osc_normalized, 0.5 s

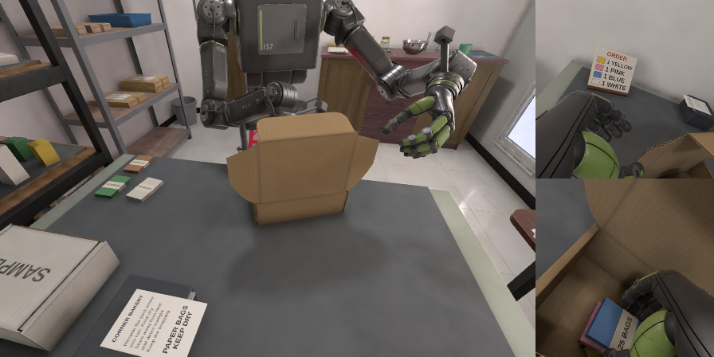R 549 -68 48, 1 0 -100, 100 0 1, 47, tips 15 11 124, 21 74 125, 4 73 125, -13 73 121, -27 70 109. L 632 116 210, -1 -85 -52, -100 -1 3, 40, tips 15 -19 124, 21 -74 125, 4 -74 126, -13 -75 121, -27 -77 109. Base. Camera 1009 -226 437, -78 15 -61, 19 98 -1

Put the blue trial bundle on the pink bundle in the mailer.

[-0.038, -0.023, 0.359, -0.006, 0.002, 0.012, -0.13, 0.006, -0.130, 0.012, -0.002, 0.068, 0.007, -0.002, 0.061, 0.010, -0.001, 0.042, 0.004, 0.000, 0.023, 0.000, 0.002, 0.000, -0.001, 0.000, 0.000, 0.000, 0.17, 0.000, 0.000, 0.000, 0.000, 0.000, 0.000, 0.000, 0.000, 0.000, 0.000, 0.000, 0.000, 0.000, 0.000, 0.000, 0.000, 0.000, 0.000]
